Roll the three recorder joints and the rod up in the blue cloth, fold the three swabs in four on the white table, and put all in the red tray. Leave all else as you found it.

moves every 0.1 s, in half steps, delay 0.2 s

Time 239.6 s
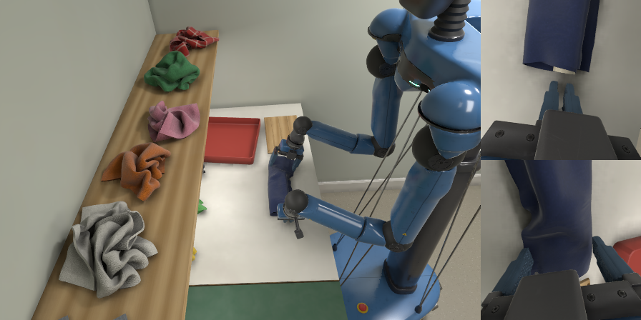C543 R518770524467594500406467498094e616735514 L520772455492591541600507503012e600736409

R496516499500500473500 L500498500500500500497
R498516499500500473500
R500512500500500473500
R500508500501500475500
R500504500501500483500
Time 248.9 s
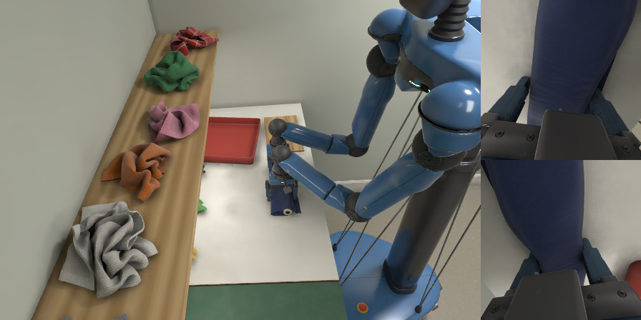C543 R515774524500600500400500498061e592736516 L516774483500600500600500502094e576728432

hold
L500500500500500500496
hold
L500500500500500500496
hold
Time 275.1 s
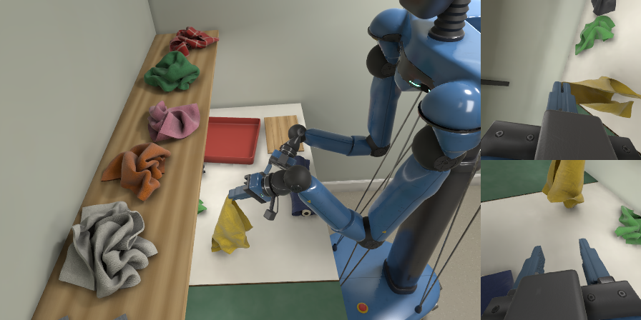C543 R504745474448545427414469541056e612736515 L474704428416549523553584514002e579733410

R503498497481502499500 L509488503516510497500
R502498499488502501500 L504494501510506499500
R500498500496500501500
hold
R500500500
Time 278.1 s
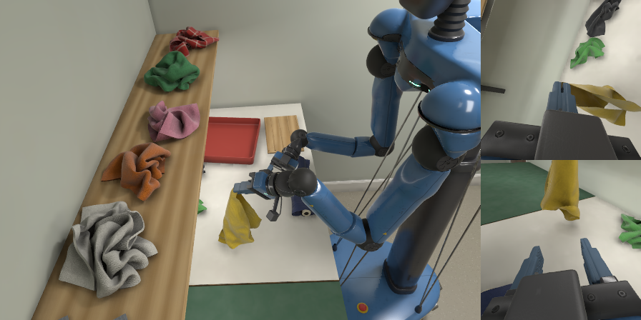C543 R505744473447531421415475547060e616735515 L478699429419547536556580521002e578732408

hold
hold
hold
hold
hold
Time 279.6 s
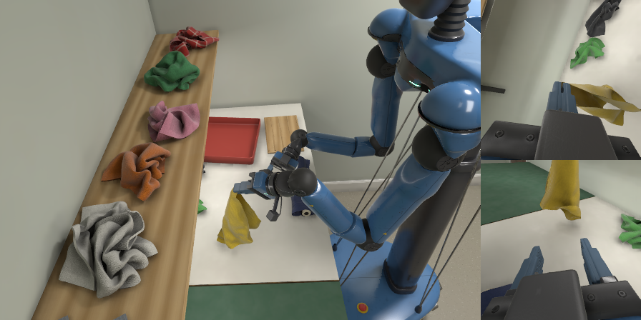C543 R505744473447531421415475547060e616735515 L478699429419547536556580521002e578732408

hold
hold
hold
hold
hold
hold
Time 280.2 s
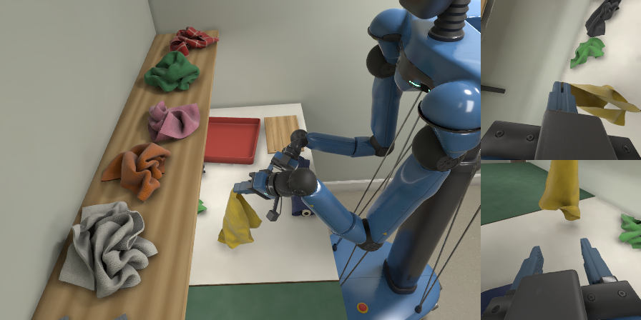C543 R505744473447531421415475547060e616735515 L478699429419547536556580521002e578732408

hold
R501498498499502498496
R501498489495508497500
R500498477492516494492
R501498460491522490500
R501498446489522491495
R500498435489520493500
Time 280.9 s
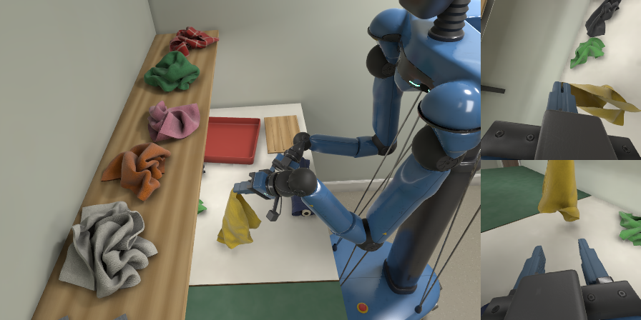C543 R505744469441530425419481556052e618735516 L478699429419547536556580521002e578732408

R500498429489520493496
R499498427489522493500
R498496430491522490496
R499496440489520491500
R496498451489520493500
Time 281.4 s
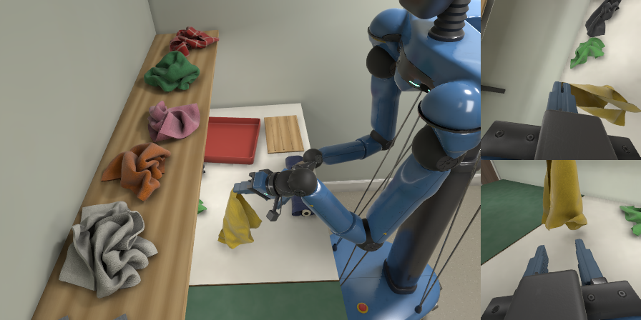C543 R504744450429528435431493572040e618734523 L478699429419547536556580521002e578732408

R485504463494512495500
R474510470498504499500
R473516479
R475516486
R486508494
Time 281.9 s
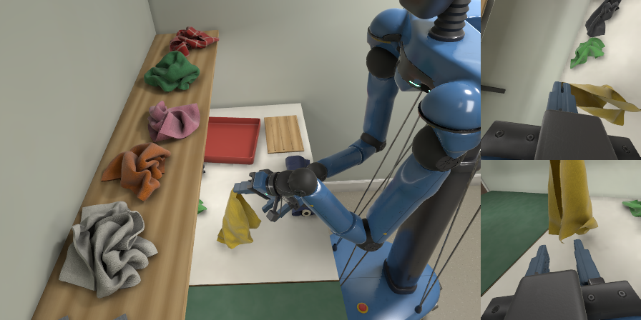C543 R501745438423527442440500580040e609736521 L478699429419547536556580521002e578732408

R496502499
hold
hold
hold
hold
R489504491
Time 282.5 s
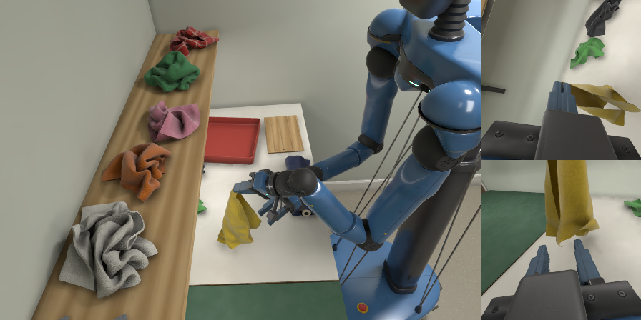C543 R498747437423527442440500580040e606736519 L478699429419547536556580521002e578732408

R478508482
R473510479
R473510481
R484506488
hold
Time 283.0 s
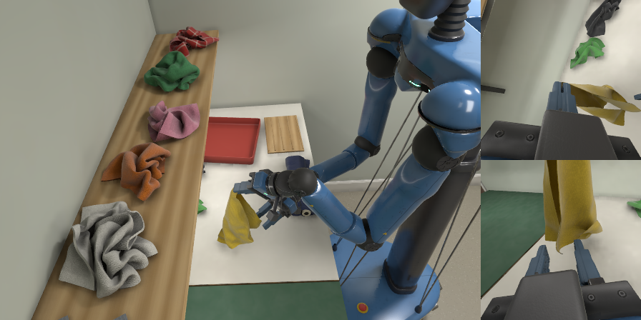C543 R493749433423528442440500580040e602736516 L478699429419547536556580521002e578732408

hold
R502498501500500500475
hold
hold
hold
hold
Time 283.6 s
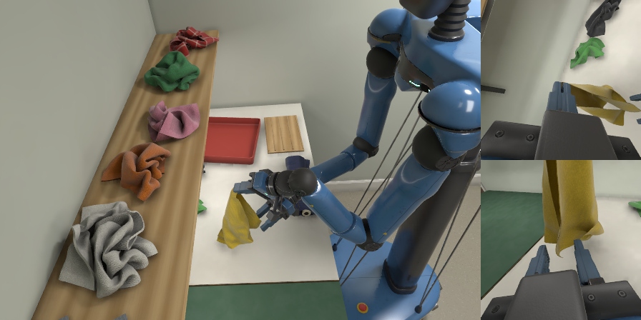C543 R492749432423528442440500580040e601736515 L478699429419547536556580521002e578732408

hold
R502500501500500500485
R503498503
R505498503
hold
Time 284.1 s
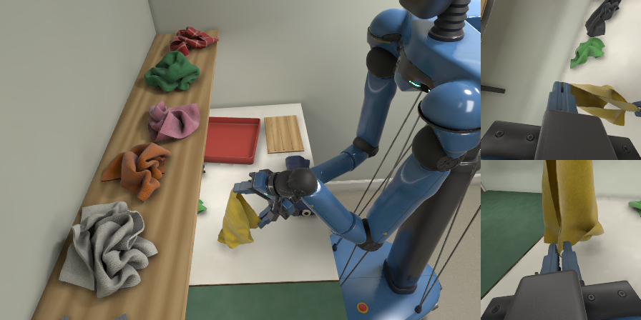C543 R492749432423528442440500580002e601736515 L478699429419547536556580521002e578732408

hold
hold
hold
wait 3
R501496502511496503500 L504500499499502498500
R501492504520492505500 L505500494499504496500
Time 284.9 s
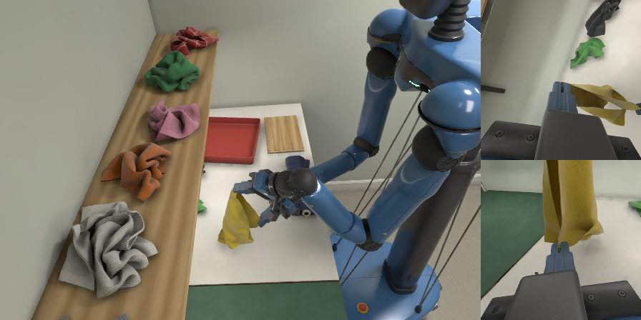C543 R493749433423528442440500580002e601736515 L478699429419547536556580521002e578732408

R504488505524490505500 L507502489497504497500
R504482507524490505500 L511506486497504497500
R507476510524490505500 L516506483497502497500
R508472512525490507500 L519508480497502497500
R508468514523490508500 L522508475497504497500
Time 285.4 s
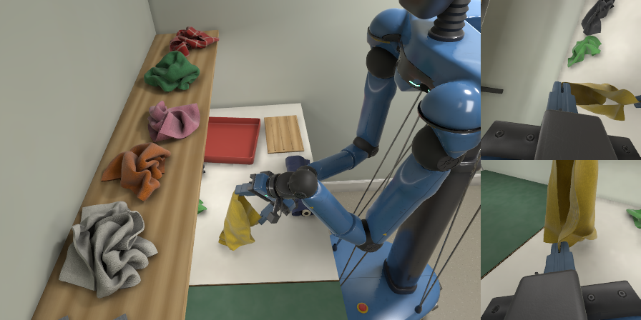C543 R493746434426535442435485574002e601736515 L480700427422549537558579518002e577732407

R509464516523490506500 L523510472498504494500
R509464518524490505500 L525510472498504494500
R509462518524490505500 L526512469497504497500
R510458520524490505500 L528512467497504497500
R512456519524490505500 L530512466497504497500
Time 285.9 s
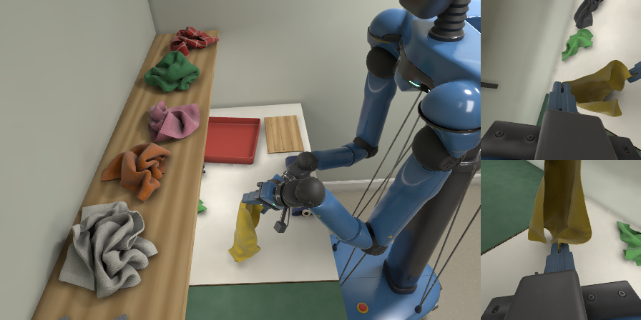C543 R496737438430544444429465561002e600736514 L486703420425553539562577514002e580733405

R512458519524490505500 L528512467497502497500
R510458520524490505500 L528512469496502495500
R510458520524490505500 L528512469496504495500
R509460518524490505500 L526512469497504497500
R509462516523490508500 L524510470499504496500
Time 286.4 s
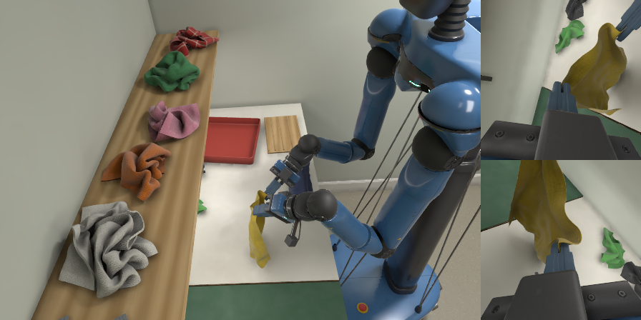C543 R499726444432553449426448544002e596736512 L494706411428557539565575510002e585734402

R509464516523490506500 L523510472498504494500
R508468514524490505500 L522510475496504495500
R508472512524490505500 L520508477497504497500
R507476510524490505500 L517506480497502497500
R505480509524490505500 L513506486497504497500
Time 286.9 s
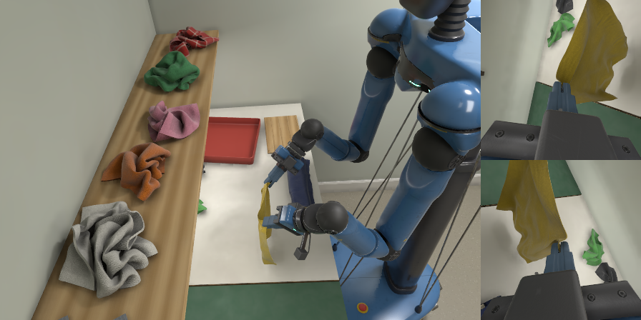C543 R501715448434560455426436523002e589735507 L500709403432560541568573506002e588734401

R504486507524490505500 L507504489496504495500
R503492503523490506500 L504502493
R501496502514494504500 L503500497498502499500
L502500499
hold
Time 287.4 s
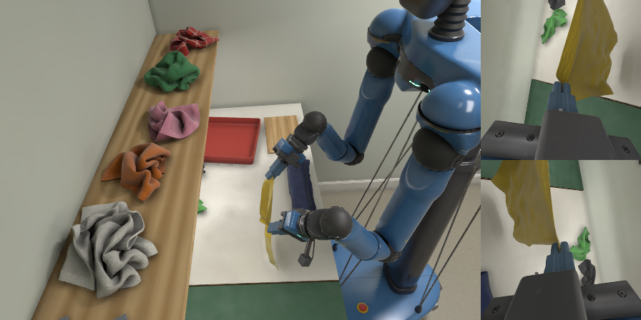C543 R503711450434566464429429499002e583733502 L504711399435564541571571502002e587734399

hold
hold
hold
hold
hold
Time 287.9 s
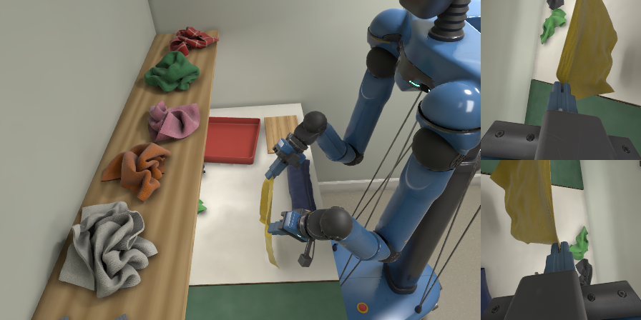C543 R503711451434566464429429499002e583733502 L504711399435564541570571501002e587734399

hold
hold
hold
hold
hold
